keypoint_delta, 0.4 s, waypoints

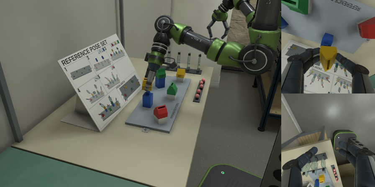R 465 369 1447, -2 99 -10, 87 -3 -48, 54, tips 0 -36 145, 12 35 146, -12 35 146. L 28 426 888, -25 96 14, -14 10 -98, 35, tips 0 26 145, 12 -26 146, -12 -26 146. Base. Camera 550, 0 47 88, 100 0 0

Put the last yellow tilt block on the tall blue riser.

R500500500496500502504500498t500500500i500501500m500501500 L494511515512500510523508477t500485496i500514496m500514496 B500500500
